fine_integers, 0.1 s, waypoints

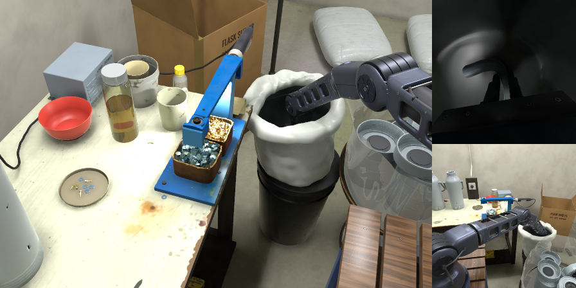R 862 423 419, 1 -17 -98, 33 -93 17, 18. Camera -316 375 1572, 67 22 -70, 32 -95 1
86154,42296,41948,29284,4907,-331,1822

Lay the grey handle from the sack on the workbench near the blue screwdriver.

86164,42449,42598,29235,5030,-325,0
